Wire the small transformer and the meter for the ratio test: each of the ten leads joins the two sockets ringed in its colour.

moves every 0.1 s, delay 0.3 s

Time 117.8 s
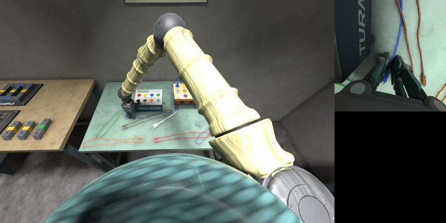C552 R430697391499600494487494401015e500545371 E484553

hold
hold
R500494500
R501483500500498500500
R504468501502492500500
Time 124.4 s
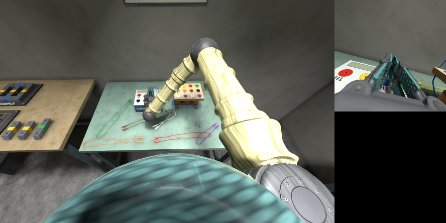C553 R467666427498500600600501502006e537568383 E484553

R499500498
R499500492
R500499482
R501495468
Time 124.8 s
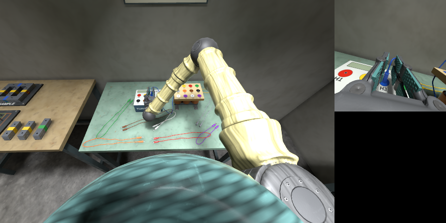C553 R467666427498500600600501502018e537568383 E484553

R501491460e494497499
R503485471
R505480490499501501500
R512474517490503506500
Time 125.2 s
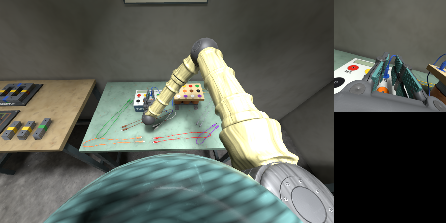C553 R467664417498501600600501502018e537568383 E484553

R519472538481505512503
R525473549475508517500e573465494
R527479551472510520505e573474490
R528485551471511521500e570483487
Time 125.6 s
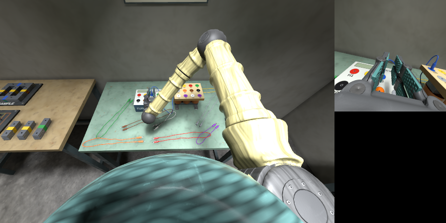C553 R471654417501511599600507498018e544561383 E484553

R531493549471513522500e563492486
R535501546470516522500
R538509541470517521504
R539517535471518519500
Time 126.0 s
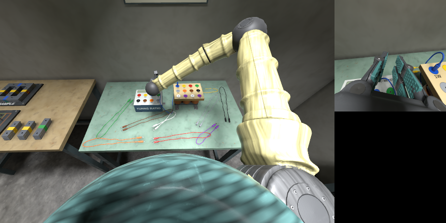C553 R483647439507550586592530475023e574550379 E484553

R540523530471519516500
R540528525471520514500
R541531520470521512500
R542535513469524508500e496537505
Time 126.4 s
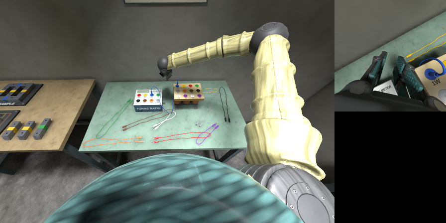C553 R501654457505587549566534433027e593554374 E484553

R541539505470526505500
R537542494475527502500
R532540487482527499500
R523534487491519498500
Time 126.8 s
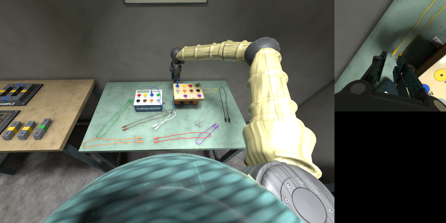C553 R517667464502600509537508408027e593565375 E484553

R513527491498508499500
R505519495500502499500
R502513498
R499506499
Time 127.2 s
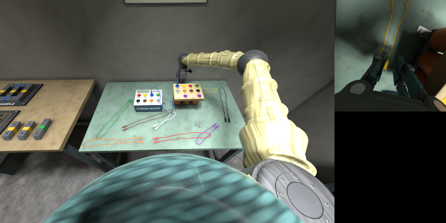C553 R530685459501599486506486401027e592579376 E484553

hold
hold
hold
R498503500500500500489
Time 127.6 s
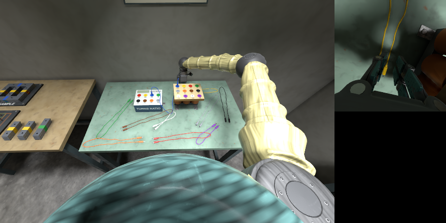C553 R531689458501599486505486401027e591581376 E484553

R497506500
R496506499
R496505499501500501500
R497508499
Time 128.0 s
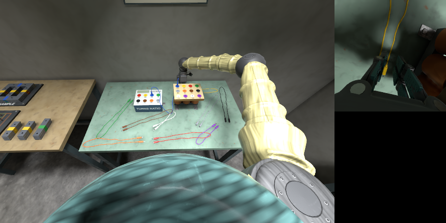C553 R530690458501599486505486401016e590582376 E484553

R498512499
R499513500
R499512500
R500509500
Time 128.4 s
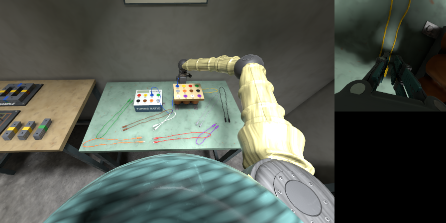C553 R529694458500599487505487401016e589584377 E484553

R500506500
hold
hold
R500503499499500500484
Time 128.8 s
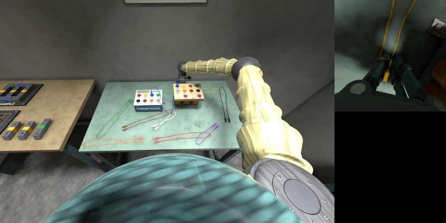C553 R529698459500599487505487401016e588586377 E484553

hold
hold
hold
hold
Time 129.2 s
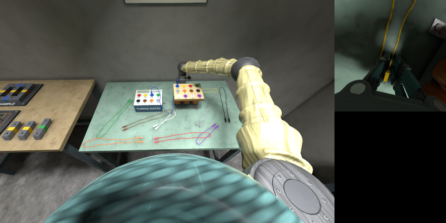C553 R529698459501599487505487401008e588586377 E484553

hold
R500494500
R499485502
R495468507502499500500
R489455511505496500500
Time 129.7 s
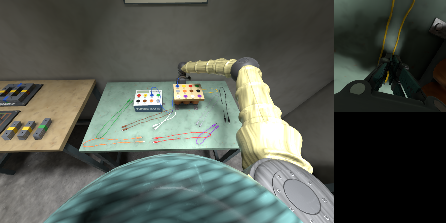C553 R529698459500599486505486401006e588586377 E484553

R484446514512489501500
R479445514518481501500
R474445511522474501500e520466492
R469449505523471501500e522472490
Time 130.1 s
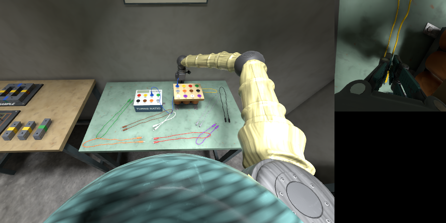C553 R525680463501600495513495401006e590575376 E484553

R463455496524470500500
R459460488524471499500
R455470479524474497500
R453475473524477496500
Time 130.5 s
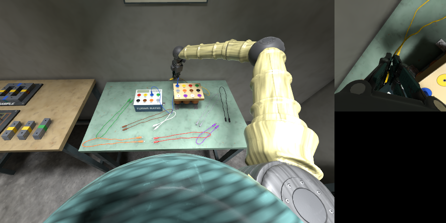C553 R514660466496597525547524415006e597564374 E484553

R453482468523480495500e497492500
R453486466523482494500e493500503
R454489466524485492500e484503507
R453492464525487490500e474506511
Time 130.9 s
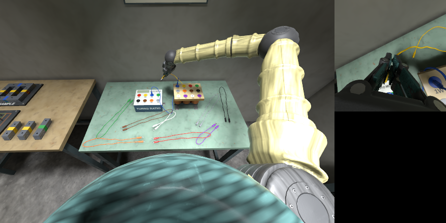C553 R492646455485580558578546457006e600554371 E484553

R452495462527490488500e461509515
R453498464529493486500e446511518
R458502469532496482500e433517519
R464507474534500479500e434537517
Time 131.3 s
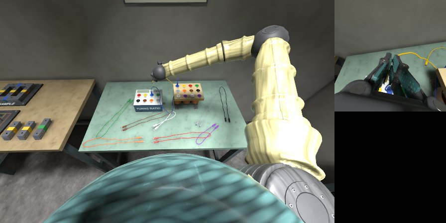C553 R474642441480561577589544488006e593555374 E484553

R474514483533506478500e431546512
R484522491531510479500e428539508
R491529496521508485500
R495533499
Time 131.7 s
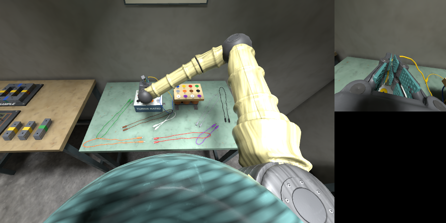C552 R457644428488524596598519508006e569564382 E484553

R500530500
R501517501500500500500
R500509500
R500503500
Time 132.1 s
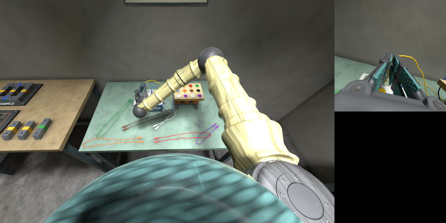C553 R453657427499501600600501501006e546580384 E484553

hold
hold
hold
hold
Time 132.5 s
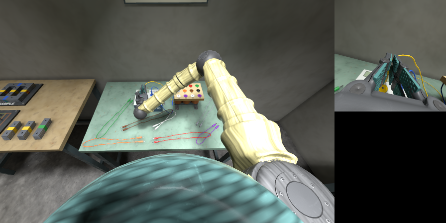C553 R454659427498501600600501502006e546581383 E484553

hold
hold
R500504499
R499507498500500499500
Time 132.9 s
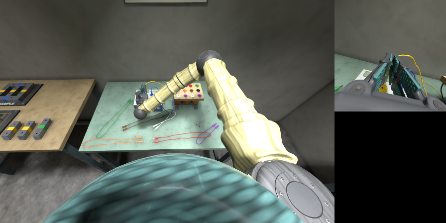C553 R454659427498501600600501502006e546581383 E484553

R499507499
R500505499
R500504499
R500504500
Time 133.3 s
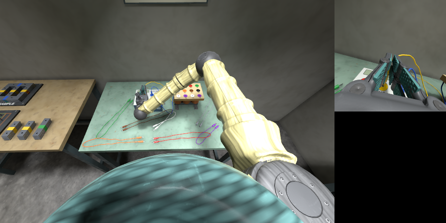C553 R453661427498501600600500502006e545582383 E484553

R500503500
hold
R500500500
hold
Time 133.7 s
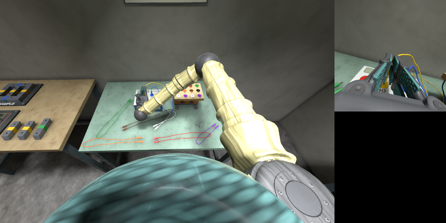C553 R453663427498501600600500502006e545584383 E484553

hold
R500503500
R500507500
R500509500499500500500
R500510500498500500500
